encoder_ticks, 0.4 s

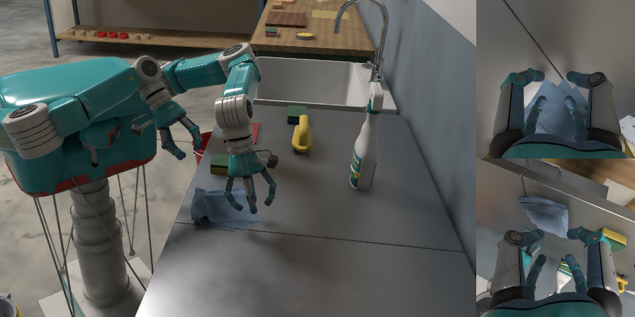R joints 111 13 -61 94 65 -95 -3, 431 131 118, 59 21 -78, -27 96 5, 50, tips 0 -32 123, 32 0 123, 0 32 123, -32 0 123. L joints 113 44 -95 69 -79 74 11, 638 170 61, 33 3 -94, 76 -61 24, 49, tips 0 31 123, 31 0 123, 0 -31 123, -31 0 123. Torso joints 297. Camera 1265 -362 653, -68 53 -50, 60 80 2
3313,2198,1351,3114,2788,966,2010,50,0,-32,123,32,0,123,0,32,123,-32,0,123,3336,2546,964,2836,1144,2888,2170,49,0,31,123,31,0,123,0,-31,123,-31,0,123,297

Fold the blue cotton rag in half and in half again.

3312,2198,1350,3113,2788,966,2009,50,0,-32,123,32,0,123,0,32,123,-33,0,123,3320,2531,958,2812,1133,2874,2175,49,0,31,123,31,0,123,0,-31,123,-31,0,123,297
